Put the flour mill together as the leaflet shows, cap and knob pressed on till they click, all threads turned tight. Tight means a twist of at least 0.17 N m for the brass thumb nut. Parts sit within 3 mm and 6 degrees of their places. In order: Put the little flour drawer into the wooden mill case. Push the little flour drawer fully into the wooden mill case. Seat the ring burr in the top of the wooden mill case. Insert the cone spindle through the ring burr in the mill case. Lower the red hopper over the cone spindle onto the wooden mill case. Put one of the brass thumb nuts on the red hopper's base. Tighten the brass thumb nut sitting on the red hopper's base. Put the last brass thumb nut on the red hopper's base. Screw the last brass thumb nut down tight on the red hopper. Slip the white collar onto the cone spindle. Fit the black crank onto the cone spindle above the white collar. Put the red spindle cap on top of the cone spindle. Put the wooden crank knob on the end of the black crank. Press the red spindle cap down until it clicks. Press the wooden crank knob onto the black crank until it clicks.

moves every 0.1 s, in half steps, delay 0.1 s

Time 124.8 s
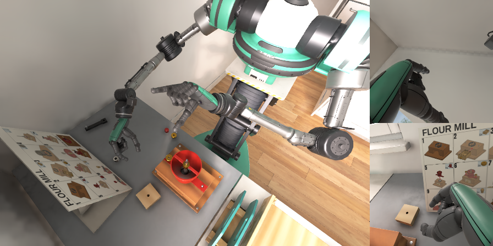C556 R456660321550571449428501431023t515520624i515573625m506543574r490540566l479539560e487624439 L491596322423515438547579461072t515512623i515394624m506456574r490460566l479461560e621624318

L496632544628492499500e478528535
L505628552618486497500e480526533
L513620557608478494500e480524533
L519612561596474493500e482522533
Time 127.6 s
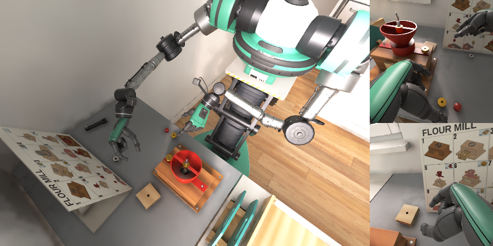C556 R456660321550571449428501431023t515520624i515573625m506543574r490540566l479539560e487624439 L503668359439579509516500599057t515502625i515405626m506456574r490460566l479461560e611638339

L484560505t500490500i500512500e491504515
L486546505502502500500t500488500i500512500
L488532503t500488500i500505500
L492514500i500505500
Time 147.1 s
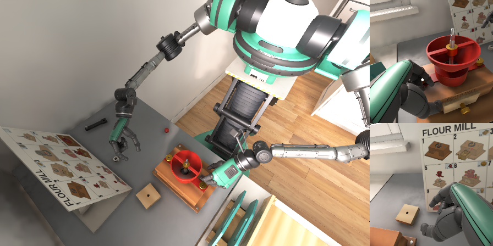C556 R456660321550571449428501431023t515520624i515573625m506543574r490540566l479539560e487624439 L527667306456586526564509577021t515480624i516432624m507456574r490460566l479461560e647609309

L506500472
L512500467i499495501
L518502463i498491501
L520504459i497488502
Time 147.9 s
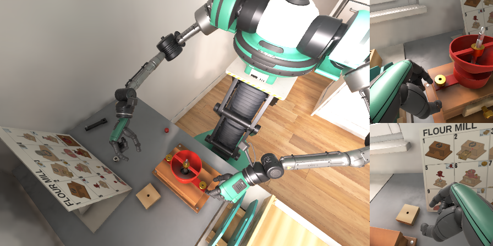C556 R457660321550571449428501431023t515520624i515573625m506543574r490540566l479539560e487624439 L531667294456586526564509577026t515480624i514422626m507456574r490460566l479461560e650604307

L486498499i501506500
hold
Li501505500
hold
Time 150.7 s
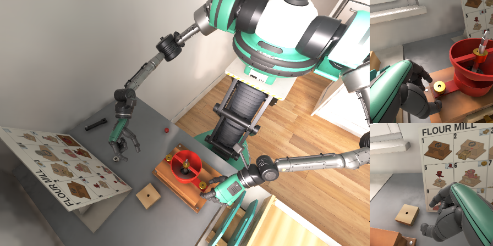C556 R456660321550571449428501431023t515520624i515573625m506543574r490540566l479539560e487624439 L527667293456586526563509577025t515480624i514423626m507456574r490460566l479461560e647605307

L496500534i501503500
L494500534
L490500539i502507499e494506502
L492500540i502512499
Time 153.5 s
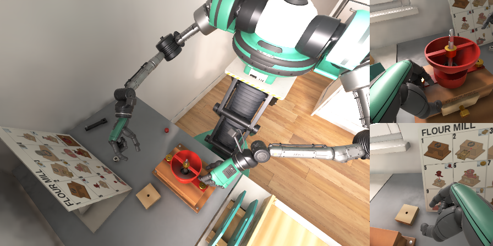C556 R456660321550570449428501431023t515520624i515573625m506543574r490540566l479539560e487624439 L526666307456586526563510577021t515480624i516432625m507456574r490460566l479461560e646609309

L519502483i499495501
L507500474
L502500468
L506500466i499497500
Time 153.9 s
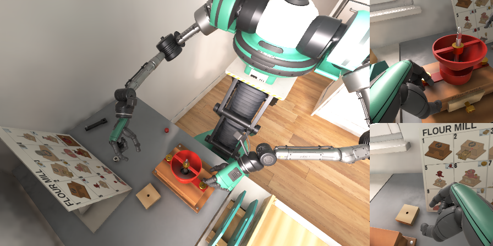C556 R456660321550571449428501431023t515520624i515573625m506543574r490540566l479539560e487624439 L529667304455586526563510577021t515480624i516431625m507456574r490460566l479461560e650608309

L512500457i498492500
L513502453i497488501
L505506454i497484502
L490502459i497481503
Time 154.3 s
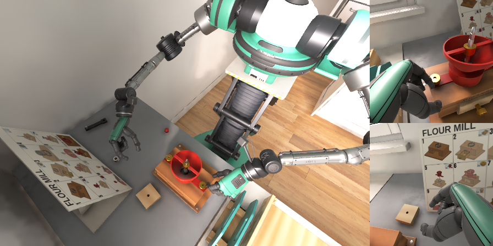C556 R457659321550570449428501431023t515520624i515573625m506543574r490540566l479539560e487624439 L532666297455586526563510577020t515480624i516433624m507456574r490460566l479461560e651606308

L477500481i499493501
L474498497i500502500e474498493
L482498503i501506499
hold
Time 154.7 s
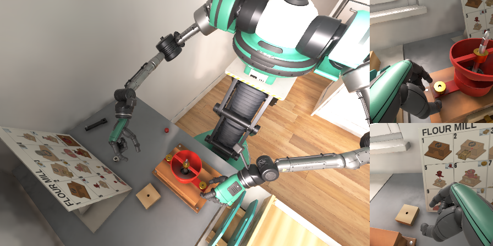C556 R456660321550571449428501431023t515520624i515573625m506543574r490540566l479539560e487624439 L527667293455586526563510577025t515480624i514423626m507456574r490460566l479461560e646605307

L500500500
Li500501500
hold
L498500502502490500500
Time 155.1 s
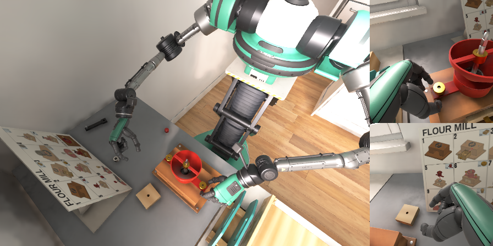C556 R456660321550571449428501431023t515520624i515573625m506543574r490540566l479539560e487624439 L527667293455586526563510577024t515480624i515427625m507456574r490460566l479461560e645605307

L498500504502478500500
L498500506504470502500
L498498506504466502500
L498498506504464502500
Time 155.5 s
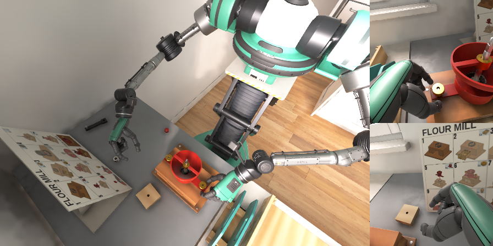C556 R456660321550571449428501431023t515520624i515573625m506543574r490540566l479539560e487624439 L526667293451585520549508587023t515480624i515427625m507456574r490460566l479461560e646609309

L496498504504462502500
L496500504504462502500
L494500506504464504500e477524511
L496500508504464504500
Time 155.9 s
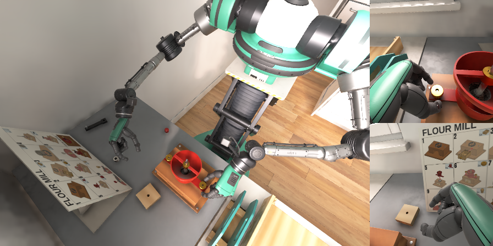C556 R456660321550571449428501431023t515520624i515573625m506543574r490540566l479539560e487624439 L526667294446584509524505597023t515480624i515427625m507456574r490460566l479461560e643616312

L496498506504464502500
L496498506504468500500
L496500504504476500500
L498500502502486502500
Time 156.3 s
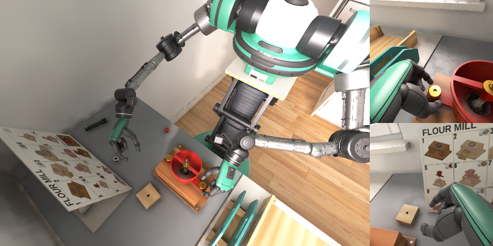C556 R456660321550571449428501431023t515520624i515573625m506543574r490540566l479539560e487624439 L525666295444583498499502600023t515480624i515427625m507456574r490460566l479461560e637621315

hold
L500500500500500500500
hold
Lt500498500i500502500
Lt500496500i500504500
Lt500496500
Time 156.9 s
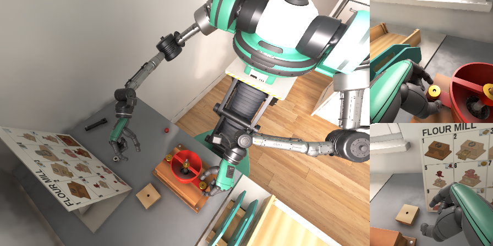C556 R456660321550571449428501431023t515520624i515573625m506543574r490540566l479539560e487624439 L525667295443582497495501600023t515479624i515427625m507456574r490460566l479461560e636622316

Lt500496500i500504500
Lt500496500i500504500
Lt500496500i500504500
Lt500496500i500504500
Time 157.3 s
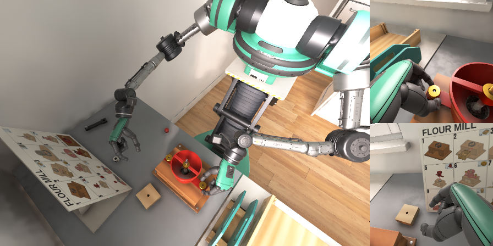C556 R456660321550571449428501431023t515520624i515573625m506543574r490540566l479539560e487624439 L525667295443582497495501600016t515475624i515432625m507456574r490460566l479461560e636622316

Lt500496500i500504500
Lt500493498i501507498r500500499
Lt502477492i504522492m500500497r500500497l500499498
Lt505464484i507535483l501500497
Lt505461481i507538480m500500497r500500497l501499497
L502498500500502500500t506461481i507538480m500500497r500500497l501499497
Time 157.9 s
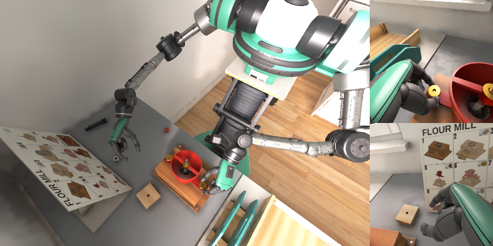C556 R456660321550571449428501431023t515520624i515573625m506543574r490540566l479539560e487624439 L524667295443582497496501600009t514470624i516435625m507456572r490460564l479461558e636622316

L502498498500516500500m500500497r500500497
L500498496500532500500i507539479m500500497r500500497l500500498
L500498494500538500500m500500497r500500497l500500498
L500498494500536500500e525470483
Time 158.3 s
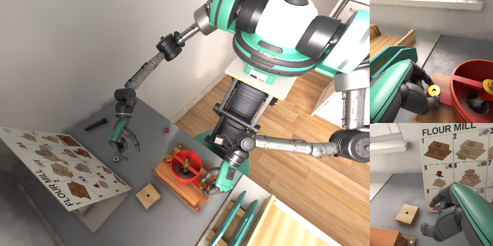C556 R456660321550570449428501431023t515520624i515573625m506543574r490540566l479539560e487624439 L524667295444583503507501600009t515469624i515436625m507456568r490460560l479460555e639620314

L500498496500524500500t504461480i508537480m500500497r500499498l500499498
hold
Lt502460480i507536481m500500497r499499498l500499498
hold
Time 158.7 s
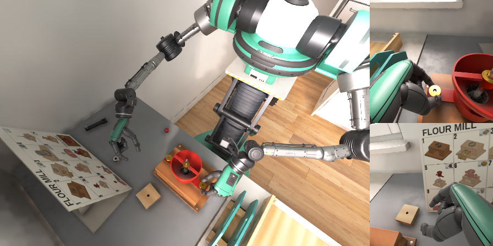C556 R456660321550571449428501431023t515520624i515573625m506543574r490540566l479539560e487624439 L525667294445583513525501597009t518470624i515437624m507456565r491459558l479459552e642616312

hold
Lm499499500r500498499
L498498500502508500500
L498498500502518500500
L498498498500526500500
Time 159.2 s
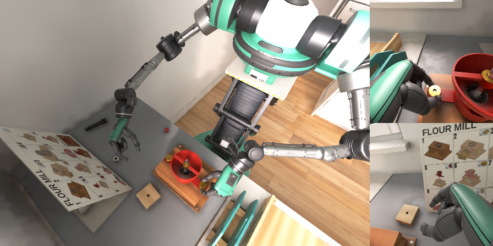C556 R456660321550571449428501431023t515520624i515573625m506543574r490540566l479539560e487624439 L525667294445583514526501596009t518470624i515437624m506455563r490457556l478459551e642616312

L498500498500530500500
L500498498500524500500t500460480
L500498500
hold
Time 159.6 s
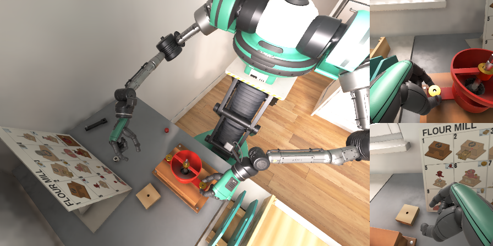C556 R456660321550571449428501431023t515520624i515573625m506543574r490540566l479539560e487624439 L524667294449583523543501590009t518470624i515437624m506455563r490457556l478459551e644612310

hold
L500500500502512500500
L500500498502524500500
L498500498502530500500
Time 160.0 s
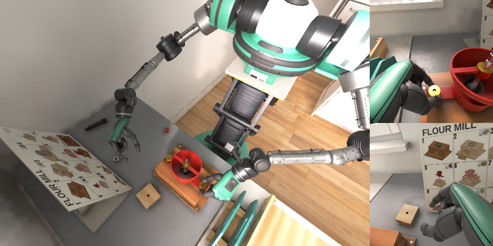C556 R456660321550571449428501431023t515520624i515573625m506543574r490540566l479539560e487624439 L524667294450583526547501588009t518470624i515437624m506455563r490457556l478459551e644611309

L498500498500528500500e493464482
L500498498500518500500
hold
hold
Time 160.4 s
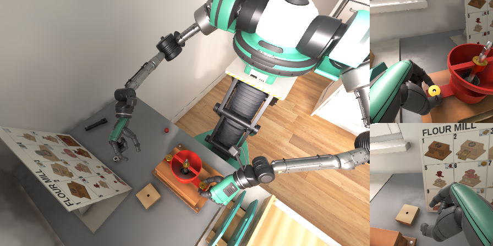C556 R456660321550571449428501431023t515520624i515573625m506543574r490540566l479539560e487624439 L524667294455583534561501579009t518470624i515437624m506455563r490457556l478459551e643605306

hold
hold
L500500500500514500500t498460480
L500500500500526500500
L500500500502530500500
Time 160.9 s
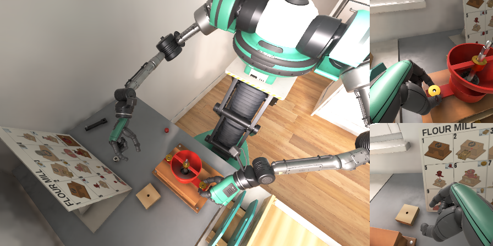C556 R456660321550571449428501431023t515520624i515573625m506543574r490540566l479539560e487624439 L524667294456583536564501577009t518470624i515437624m506455563r490457556l478459551e642604306

L500500498502528500500
L500498500500518500500
hold
hold
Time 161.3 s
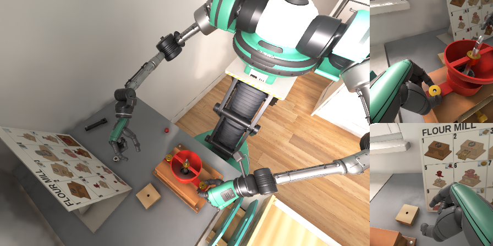C556 R456660321550571449428501431023t515520624i515573625m506543574r490540566l479539560e487624439 L524667294463582543576501565009t519470624i515437624m506455563r490457556l478459551e639599303

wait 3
Lt497460479i507537480
hold
hold
L500498502500514498500
L498498502500526498500
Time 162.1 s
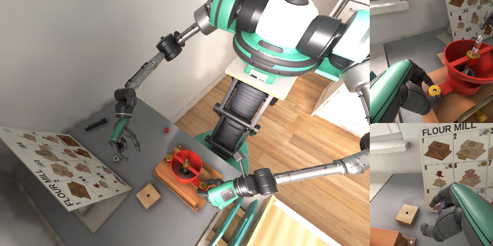C556 R456660321550571449428501431023t515520624i515573625m506543574r490540566l479539560e487624439 L524667294463583543577501564009t518470624i515437624m506455563r490457556l478459551e639599303

L498498502502530500500t496461480
L498498502502528500500
L498498502500520500500
L500498504
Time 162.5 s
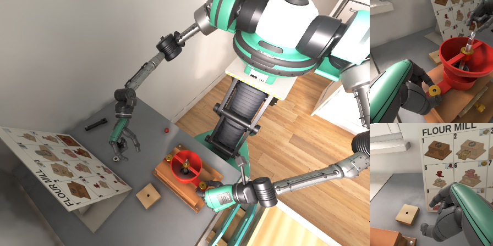C556 R456660321550571449428501431023t515520624i515573625m506543574r490540566l479539560e487624439 L524667293472583549587501549009t518470624i515437624m506455563r490457556l478459551e636602304

hold
hold
L500498502500514500500t495460479
L498498502500526500500
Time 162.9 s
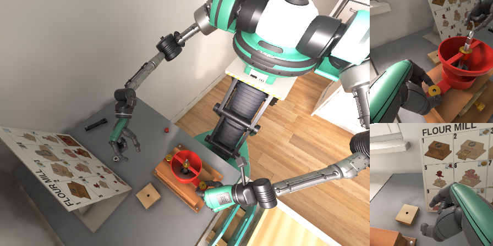C556 R456660321550571449428501431023t515520624i515573625m506543574r490540566l479539560e487624439 L524667293473583549588501547009t518470624i515437624m506455563r490457556l478459551e635603304

L498498502502532500500
L498498502502530500500
L500498502500520500500
hold
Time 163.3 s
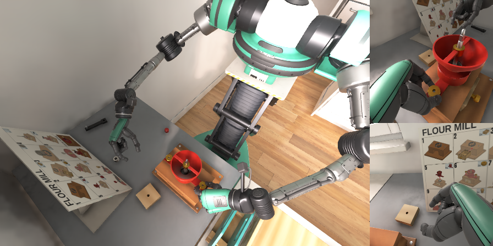C556 R456660321550571449428501431023t515520624i515573625m506543574r490540566l479539560e487624439 L523667293483582554596501529009t518470624i515437624m506455563r490457556l478459551e630606306

hold
L500498502500514500500t494460479
L498498502502526498500
L498498502502532498500
